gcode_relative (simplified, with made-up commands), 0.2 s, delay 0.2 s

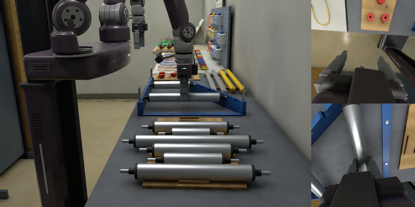R 370 -4 45, 0 0 -100, 12 -99 0, 33. L 68 547 170, 0 0 -100, 0 -100 0, 94. Base. Camera 489 -1042 325, -20 94 -28, 98 20 -3

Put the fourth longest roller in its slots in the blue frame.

T1 G91 G1 X0.0 Y-0.4 Z1.5 A0.0 B0.0 C0.0 S46.2
